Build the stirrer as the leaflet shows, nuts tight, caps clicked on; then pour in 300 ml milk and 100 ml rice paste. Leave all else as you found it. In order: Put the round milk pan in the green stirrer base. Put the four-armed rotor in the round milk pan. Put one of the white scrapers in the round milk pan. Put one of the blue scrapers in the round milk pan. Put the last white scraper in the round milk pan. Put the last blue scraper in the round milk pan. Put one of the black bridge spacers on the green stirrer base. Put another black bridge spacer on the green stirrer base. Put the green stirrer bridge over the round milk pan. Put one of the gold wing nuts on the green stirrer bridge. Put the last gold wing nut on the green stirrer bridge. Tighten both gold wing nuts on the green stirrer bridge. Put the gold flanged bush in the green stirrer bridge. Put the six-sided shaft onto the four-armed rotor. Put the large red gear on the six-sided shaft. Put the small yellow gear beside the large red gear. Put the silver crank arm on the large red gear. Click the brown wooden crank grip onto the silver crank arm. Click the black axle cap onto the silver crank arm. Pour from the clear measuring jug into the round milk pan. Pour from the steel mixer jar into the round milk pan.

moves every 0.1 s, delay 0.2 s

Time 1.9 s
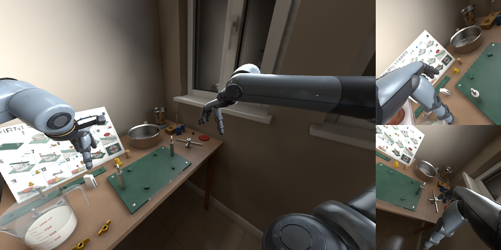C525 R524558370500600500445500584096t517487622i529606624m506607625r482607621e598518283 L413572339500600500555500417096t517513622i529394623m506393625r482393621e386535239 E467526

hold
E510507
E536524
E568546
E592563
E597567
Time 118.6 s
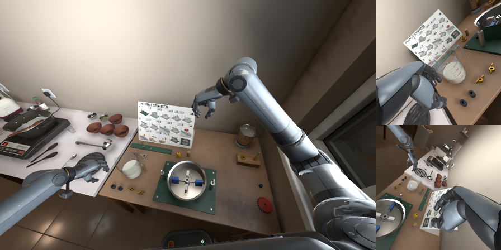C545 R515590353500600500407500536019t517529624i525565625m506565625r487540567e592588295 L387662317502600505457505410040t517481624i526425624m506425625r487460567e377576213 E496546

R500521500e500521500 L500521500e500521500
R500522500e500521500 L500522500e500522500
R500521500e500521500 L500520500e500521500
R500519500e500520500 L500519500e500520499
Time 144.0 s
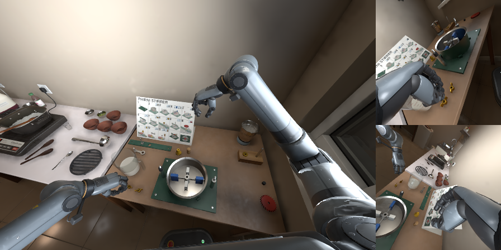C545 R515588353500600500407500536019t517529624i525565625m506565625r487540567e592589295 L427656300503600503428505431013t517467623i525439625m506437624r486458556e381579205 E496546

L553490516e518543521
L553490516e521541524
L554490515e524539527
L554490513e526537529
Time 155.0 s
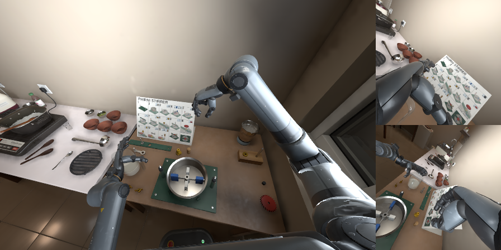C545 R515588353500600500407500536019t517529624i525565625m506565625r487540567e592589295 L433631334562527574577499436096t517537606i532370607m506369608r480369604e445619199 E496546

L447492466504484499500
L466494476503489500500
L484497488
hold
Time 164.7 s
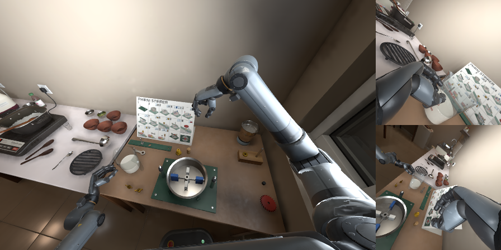C545 R515589353500600500407500536019t517529624i525565625m506565625r487540567e592589295 L400664324563516576577500436013t517471624i525438625m506444625r486437621e402606203 E496546

Lt499495500i499506500r501506500
Lt500497500m500499500r500503500
Lt500504500i501492500m500489500r499493500
Lt500511500i501489499m500484500r499490499
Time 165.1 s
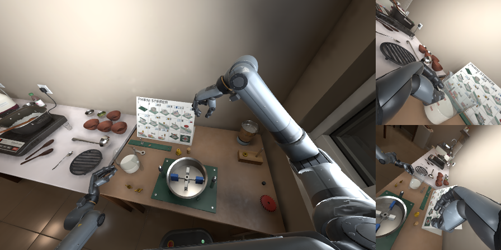C545 R515589353500600500407500536019t517529624i525565625m506565625r487540567e592589295 L400664324563516576577500436001t517465624i524446625m506448625r487444621e402606203 E496546

Lt500516500i502483500m500481500r499486500
Lt500518500i502480500m500482500r499485500
Lt500518500i502479500m500482500r498481500
Lt500519500i502480500m500484500r498479500
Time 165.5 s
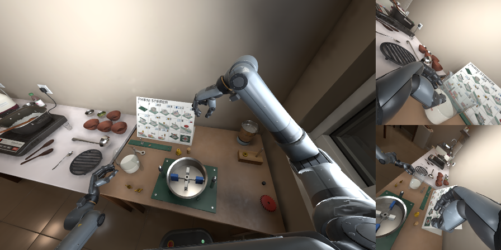C545 R515589353500600500407500536019t517529624i525565625m506565625r487540567e592589295 L400664324563516576577500436035t517480624i526428625m506428625r485430621e402606203 E496546

Lt500518500i502482500m500482500r498481500
Lt501515500i502483500m500480500r498481500
Lt500517498i502484498m500480499r499484499
Lt500516495i502484494m500482496r498484496
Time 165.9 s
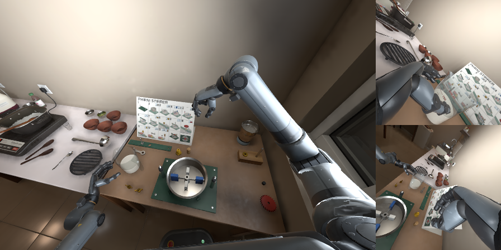C545 R515589353500600500407500536019t517529624i525565625m506565625r487540567e592589295 L400664324563516576577500436076t517500624i528406625m506409625r483408621e402606203 E496546

Lt500519492i501486493m500486494r498483493
Lt500517492i502486492m500488493r498483491
Lt500512494i501488492m500489493
Li501490493m500492495
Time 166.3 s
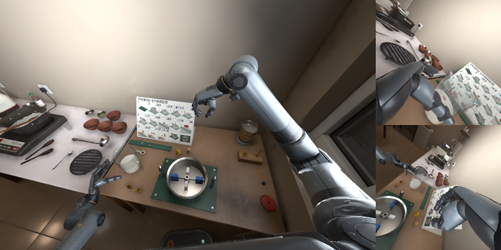C545 R515589353500600500407500536019t517529624i525565625m506565625r487540567e592589295 L400664324563516576577500436096t517521618i530389621m506387621r481386616e402606203 E496546

Li501494495
Li501495496
Li501496496
Li500496496
Li500496496
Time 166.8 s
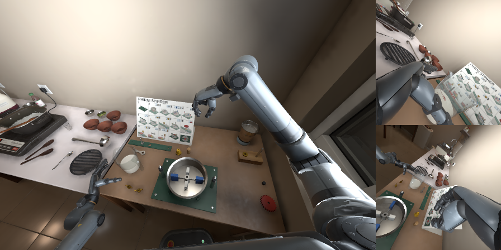C545 R515589353500600500407500536019t517529624i525565625m506565625r487540567e592589295 L400664324563516576577500436096t517530614i531380617m506377615r480378611e402606203 E496546

Li500496496
Li500496496
Li500496496
Li500496496
Li500496496
Li500496496
Li500496496
Li500496496
Li500496496
Li500496496
Li500497496
hold
Li500498497
Li500501500
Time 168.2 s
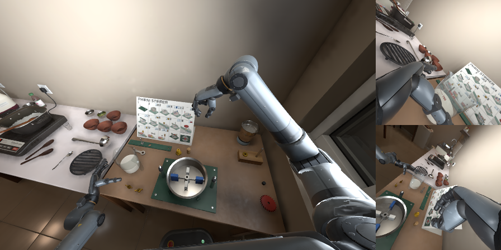C545 R515589353500600500407500536019t517529624i525565625m506565625r487540567e592589295 L400664324563516576577500436096t517530614i531377614m506377615r480378611e402606203 E496546

Li500502501
hold
L500501500500499500500
L500502500499497500500
L500502500499496500500
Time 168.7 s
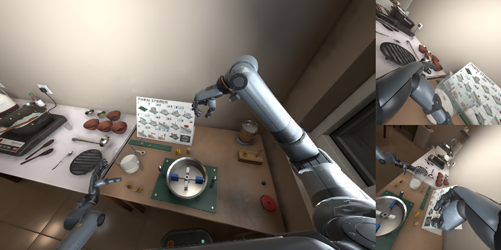C545 R515589353500600500407500536019t517529624i525565625m506565625r487540567e592589295 L400664324563516576577500436096t517530614i531378613m506377615r480378611e402607203 E496546

L500502500500496501500
L500502500499496501500
L500503500499496500500
L500502500499496500500
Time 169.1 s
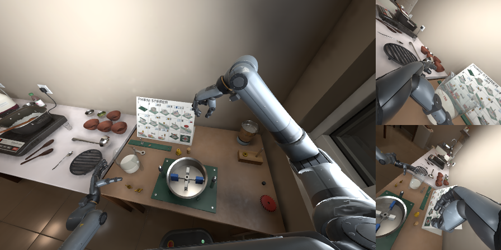C545 R515589353500600500407500536019t517529624i525565625m506565625r487540567e592589295 L399664325559517579580500440096t517530614i531378613m506377615r480377611e406609201 E496546

L500502500499497501500
L500501500500497501500
hold
hold
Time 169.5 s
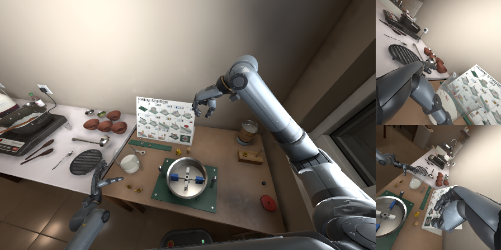C545 R515589353500600500407500536019t517529624i525565625m506565625r487540567e592589295 L399666325554519582583500445096t517530614i531378613m506377615r480377611e412612200 E496546

L500500501
L502501503
L504501507
L508502512
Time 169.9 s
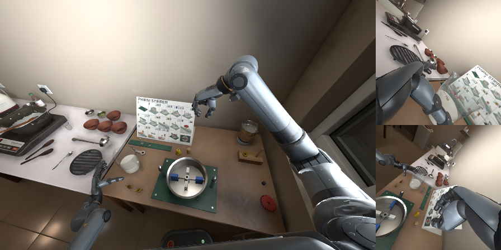C545 R515589353500600500407500536019t517529624i525565625m506565625r487540567e592589295 L399666325553519582584500446096t517530614i531378613m506377615r480377611e413612200 E496546

L511503516
L512503518
L512503518
L511501517
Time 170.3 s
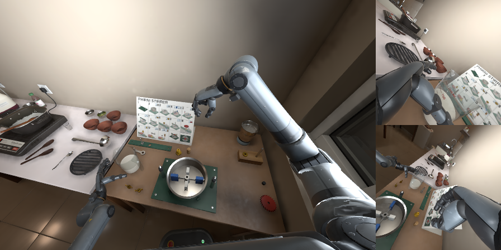C545 R515589353500600500407500536019t517529624i525565625m506565625r487540567e592589295 L402667330554519582584500445096t517530614i531378613m506377615r480377611e415615203 E496546

L509501514
L506501510
L504501507
L502500503
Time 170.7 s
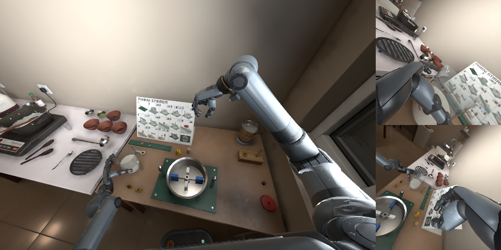C545 R515589353500600500407500536019t517529624i525565625m506565625r487540567e592589295 L407668337554519582584500445096t517530614i531378613m506377615r480377611e419619209 E496546

hold
hold
hold
hold
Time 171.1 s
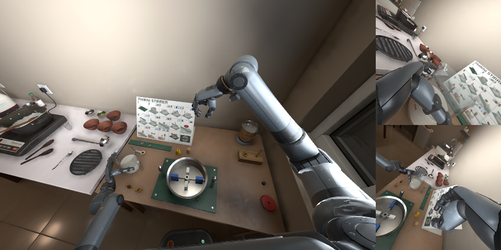C545 R515589353500600500407500536019t517529624i525565625m506565625r487540567e592589295 L408668339554519582584500445096t517530614i531378613m506377615r480377611e420619210 E496546

L501500501
hold
L501500502
L501500502t500497502i500504503m500503503r500503502
Lt500494503i499506505m500505504r501505504
Li499506504m500506504r501505504
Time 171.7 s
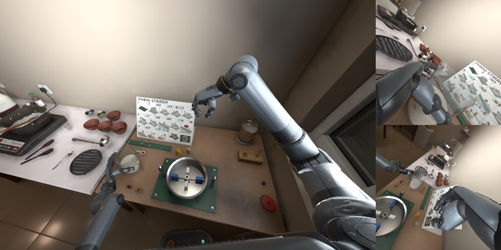C545 R515589353500600500407500536019t517529624i525565625m506565625r487540567e592589295 L409668339554519582584500445096t517530614i531378613m506377615r480378611e421620211 E496546

Li499508504m500507503r501505504
Lt500503499i499508505m500506504r501506504
Lt500504498i500502501m500505503r501506504
Li500500499m500504503r501507503
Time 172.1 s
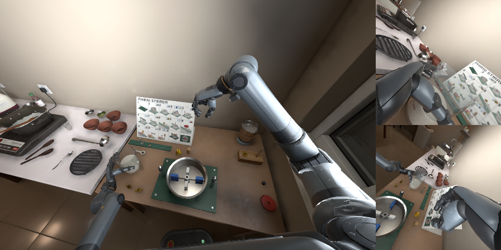C545 R515589353500600500407500536019t517529624i525565625m506565625r487540567e592589295 L409668340554519582584500446096t517526616i530385618m506384619r481384616e421620211 E496546

Lm500506503r501507503
Li500499498r501506502
Li500499499m500506501r500504501
Lt500496502i500502501m500502500r500501500
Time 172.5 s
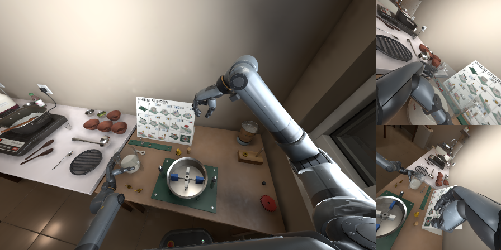C545 R515589353500600500407500536019t517529624i525565625m506565625r487540567e592589295 L409668340553519582584500446096t516530614i530387619m506390623r482391620e421620211 E496546

Lt500487507i500508503m500505501r500499500
Lt500477509i499513504m500507501r500499500
Lt500476508i499513504m500508501
Lt500477507i499515506m500516501r500501500
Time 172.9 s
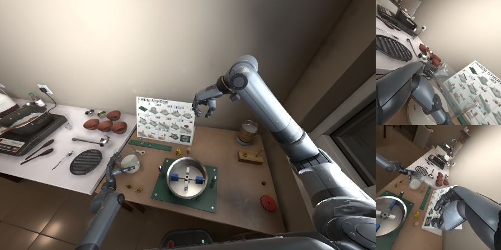C545 R516589353500600500407500536019t517529624i525565625m506565625r487540567e592589295 L409668340553519582584500446096t517525617i530388620m506393624r482394621e421620211 E496546

Lt501472505i498521507r501507500
Lm500516501r501508500
Lt501472505i499521506
Lm500517501r500505501
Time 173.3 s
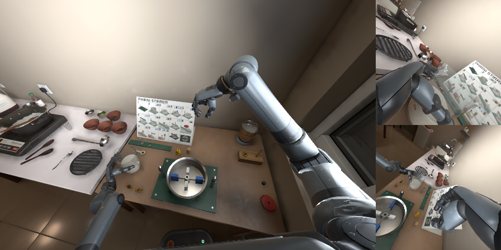C545 R515589353500600500407500536019t517529624i525565625m506565625r487540567e592589295 L409668340554519582584500446096t516519619i529390622m506394624r482398621e421620211 E496546

L500499500
L500496501
L500492501
L500486500
L500482499
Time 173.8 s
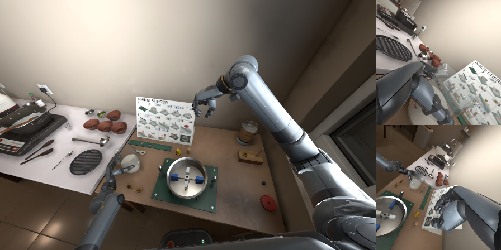C545 R515589353500600500407500536019t517529624i525565625m506565625r487540567e592589295 L409668339554519582584500445096t516517620i530389621m506393624r482398621e421620210 E496546

L501482499
L501487499t502476504i498523506m500519501r500506501
L500493500
hold
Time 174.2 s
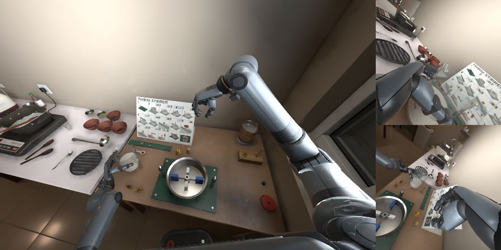C545 R515589353500600500407500536019t517529624i525565625m506565625r487540567e592589295 L409662339553519582584500446096t515517620i530389621m506392624r482397621e423620208 E496546

L500498500
hold
hold
Lt502477504m500520501r500507502
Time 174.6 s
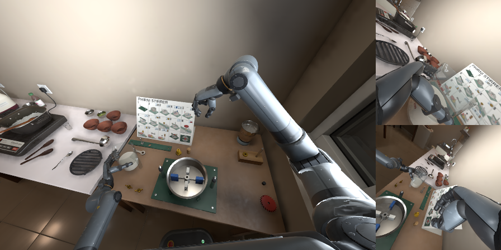C545 R516589353500600500407500536019t517529624i525565625m506565625r487540567e592589295 L409660340553519582584500446096t516517620i530389621m506392624r482397621e423620207 E496546

hold
L501499499
hold
hold
hold
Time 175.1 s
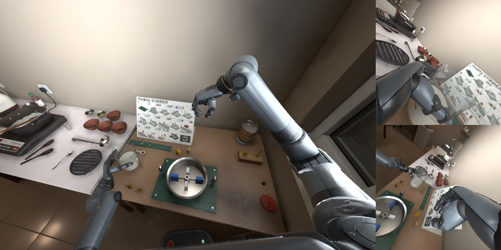C545 R516589353500600500407500536019t517529624i525565625m506565625r487540567e592589295 L409660339553519582584500446096t516517620i530389621m506392624r482398621e424620207 E496546

L498498498500501499500t502478504r500506501
L495498495500503499500
L491499491501506500500
L487499488501508500500
L483499485500510500500
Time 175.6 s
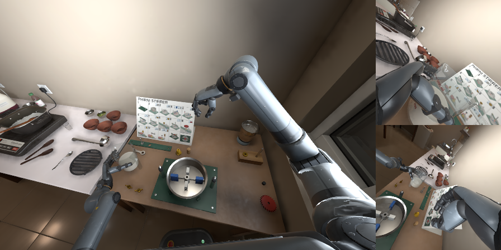C545 R515589353500600500407500536019t517529624i525565625m506565625r487540567e592589295 L408660338555519581583499444096t516517620i530389621m506393624r482398621e420618206 E496546

L482499484500511500500
L481500483500512500500
L481500483500512499500t501479504i498522506r500507502
L481500483500512500500
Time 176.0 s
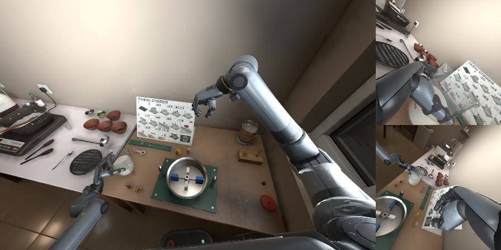C545 R516589353500600500407500536019t517529624i525565625m506565625r487540567e592589295 L401661331567519571573500431096t517517620i530389621m506393624r482398621e395603209 E496546

L482500484501512500500
L481502483501511500500
L482503484500511500500t501480503m500521501r500506501
L484504485500510500500
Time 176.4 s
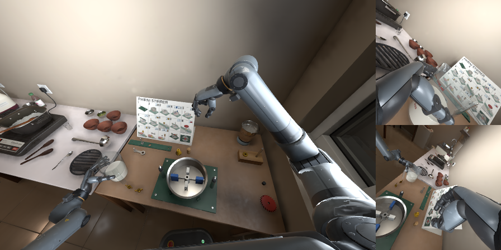C545 R516589353500600500407500536019t517529624i525565625m506565625r487540567e592589295 L394661324578519560561500421096t517517620i530389621m506393624r482398621e386594214 E496546

L487504488500509500500
L491504491500506500500
L495502495500504500500
hold
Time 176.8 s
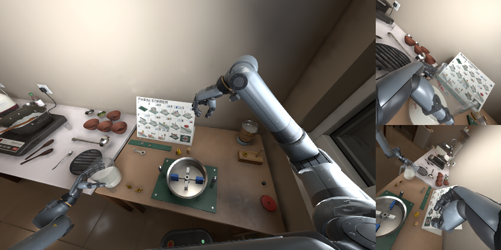C545 R516589353500600500407500536019t517529624i525565625m506565625r487540567e592589295 L387664317587519546547500412096t517517620i530389621m506393624r482398621e382591222 E496546

L500499499
hold
hold
Lt501482503r500507502
hold
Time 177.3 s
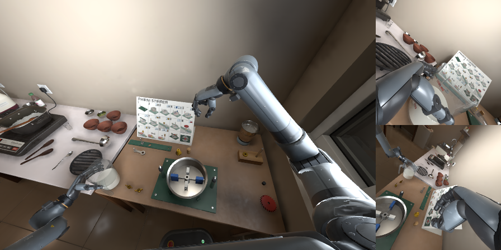C545 R516589353500600500407500536019t517529624i525565625m506565625r487540567e592589295 L386665316588519544545500411096t517517620i530389621m506393624r482398622e382591223 E496546

hold
L501500499
L501503498r500506501
L500505497
L500505498
L500504499
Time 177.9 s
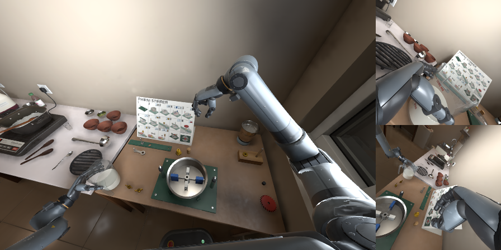C545 R516589353500600500407500536019t517529624i525565625m506565625r487540567e592589295 L386666315588519544545499411096t517517620i530389621m506393624r482398622e383593223 E496546

hold
hold
hold
L500499499
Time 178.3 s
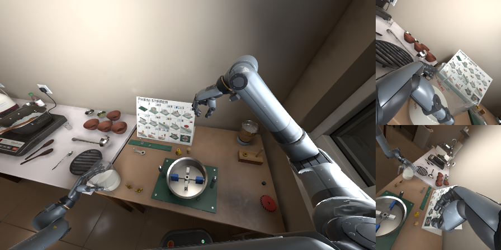C545 R516589353500600500407500536019t517529624i525565625m506565625r487540567e592589295 L386668315588519544545500411096t517517620i530389621m506393624r482398622e383594224 E496546

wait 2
L501499500t500487503i499516505m500514501r500505501
Lt500496501i500505502m500506501r500502500
Lt500501500i500499500m500499500r500499500
Lt500501499i500499499m500499499
Lt501501499i500498499m500498499r500498500
Lt501502498i500498498m500498498r500498500
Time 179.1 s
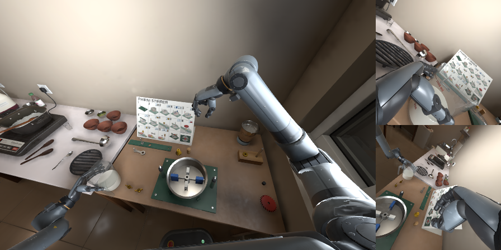C545 R516589353500600500407500536019t517529624i525565625m506565625r487540567e592589295 L386668315588519544545500411096t516518620i530388621m506392624r482397621e383594224 E496546

Lt501505497i501496497m500494497r499493497
Lt501510495i501492493m500489493r499486492
Lt500511493i501490492m500487491r498485491
Lt500507494
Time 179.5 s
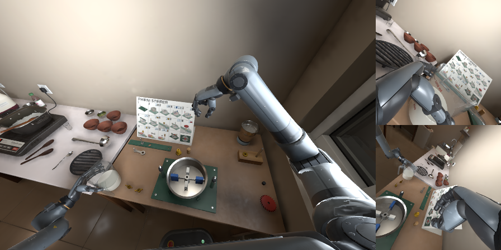C545 R515589353500600500407500536019t517529624i525565625m506565625r487540567e592589295 L386667316588519544545500411096t517523617i530384618m506387621r482392620e383594224 E496546

Lt500505495m500495496r499492494
hold
hold
Li500501500
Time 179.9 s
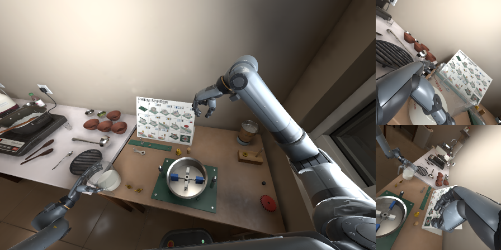C545 R515589353500600500407500536019t517529624i525565625m506565625r487540567e592589295 L386667315588519544545500411096t518523617i531376611m506376613r480378611e383594224 E496546

L499500500t500502498
L495500498
L490498495
L482497492
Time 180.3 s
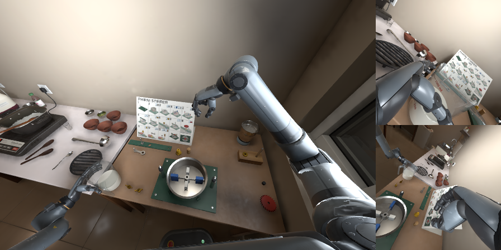C545 R515589353500600500407500536019t517529624i525565625m506565625r487540567e592589295 L386668315588519544545499411096t517531611i531376611m506375613r480375609e383594224 E496546

L475496490
L471495488
L471494488
L476494490501500500500
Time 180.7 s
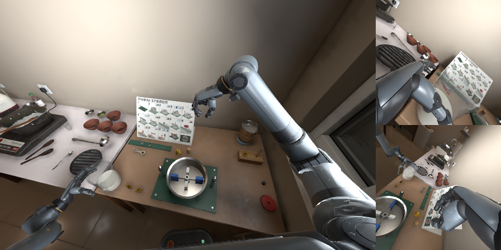C545 R515589353500600500407500536019t517529624i525565625m506565625r487540567e592589295 L379667312588519544545499411096t517531610i531376611m506375613r480375609e383593225 E496546

L483494493
L492497497
hold
L500500500
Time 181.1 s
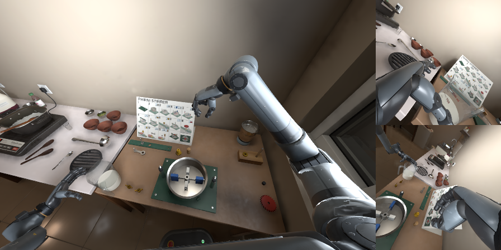C545 R515589353500600500407500536019t517529624i525565625m506565625r487540567e592589295 L368664308588519544545500411096t517531610i531376611m506375613r480375609e383594227 E496546

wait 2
Lt500499500i500500501m500501500
Lt500496503i500505505m500515503r501509504
Lt500490508i499512510m500555497r504543506
Lt499486509i498515510m500571478r506575484
Lt500486508i499514508m500559463r505570460
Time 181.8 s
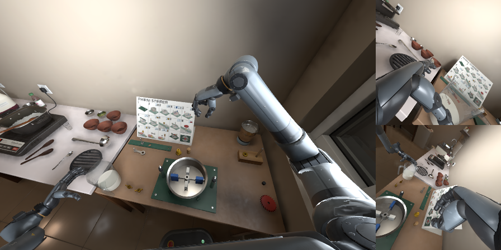C545 R515589353500600500407500536019t517529624i525565625m506565625r487540567e592589295 L368664308588519544545500411096t517529612i531378614m506385615r481381611e383594227 E496546

Li499509504r503540454
hold
Lm500502493r500502490
Lm500501495r500500497
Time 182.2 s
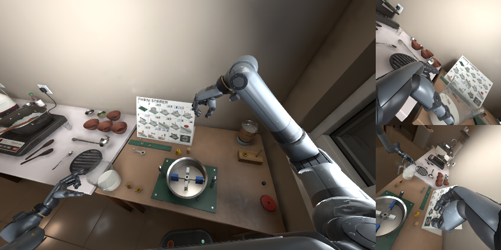C545 R515589353500600500407500536019t517529624i525565625m506565625r487540567e592589295 L368664308588519544545500411073t517514622i529394623m506454581r487459573e383594227 E496546

R500498501500502501500 L501494500499501502500t500495502i499510502
R500496504501504502500 L502483501498502505500t500489502i499515501r500500499
R500497509502508504500 L507470503496503509500t500489502i499515499
R500502515503513506500 L515458505494504513500t499490501i499511494
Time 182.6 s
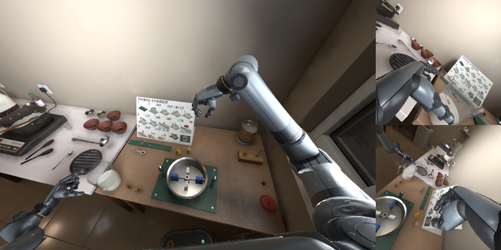C545 R515588354499600500407499538019t517529624i525565625m506565625r487540567e592589295 L368662308588521543544500410066t517511623i528400625m506456575r487460567e380589225 E496546

R500510518504517507500t500495500i500505500m500505500 L525454512493506516500t499491497i499511487
R501519518505518507500t500492500i501507500m500507500 L535460520493507517500t500491492i500510486
R501525516505518507500 L541472527494507517500t500490487i500503493
R499528512505518506500 L543483533494507518500t500490489i500499500
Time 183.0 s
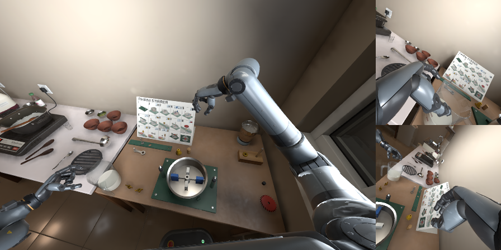C545 R515590361491599506418490556024t517527624i525567625m506567625r487540567e592594291 L375646312584542535538500408042t517496623i527419616m506456575r487460567e373562219 E496546

R499529508506518506500 L541493537495507518500t500494500i500505498m500500498r500500498
R499530505507518506500 L538500540496506517500t500501500i500502497m500500499r500500499
R499529501507517505500 L534505540496506517500t500500499i500501500
R499526499507515504500 L529509538496505516500t501490493i500506498m500500498r500500499
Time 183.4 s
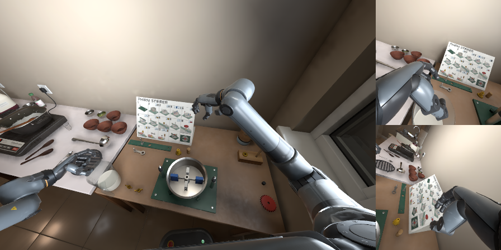C545 R515601365486598515434479572034t517521624i526572625m506572625r487540567e592601284 L390641324574563524529501404031t517486612i527422612m506456575r487460567e371555223 E496546

R500525498506514503500 L526511536497505515500t500498495i500499500m500500501r500500501
R500525496506514503500 L524512535498505515500t500498500i500503498m500501500r500499500
R500525494506515503500 L523513536498504515500t500504499i501496500m500500502r500500501
R501525492507515502500 L523516537498504516500
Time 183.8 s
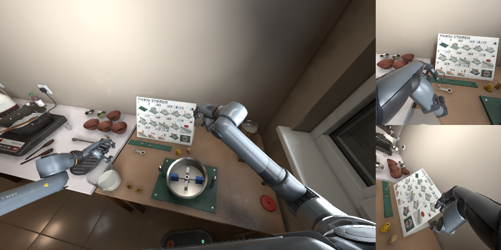C545 R515614366485594529456467584034t517521624i526572625m506572625r487540567e587614269 L404646342556581513520502402025t517482609i526426609m506456574r487460566e371560240 E496546

R501527490507517502500 L525519540498505517500
R500528488508518502500 L525522543499506518500
R500528487508518502500 L524525543499506519500
R500527484508517501500 L523528541499506519500
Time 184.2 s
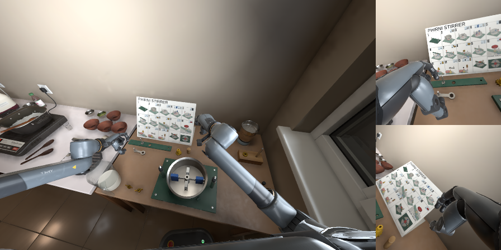C545 R515625362490590542479457588034t517521624i526572625m506572625r487540567e577623253 L414654359536593507512503401029t517485608i527423609m506456575r487460567e377561264 E496546

R500526482508517500500e475507463 L521530540500506519500
R500521484508515499500e486502476 L517529533501505517500
R500515488506511499500e496500489 L512524523501504513500
R501509493503507500500e500500496 L507516512500502508500
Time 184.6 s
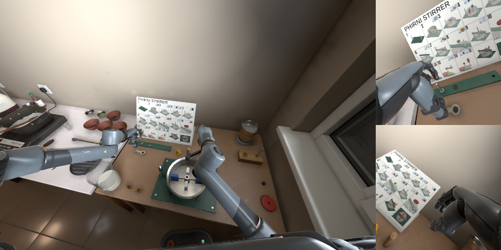C545 R515636355500584554501446584034t517521624i526572625m506572625r487540567e567626238 L422667376510599504501504400029t517485608i527423609m506456575r487460567e391568285 E496546

L503507504
R500500499 L501502500501500501500
hold
hold
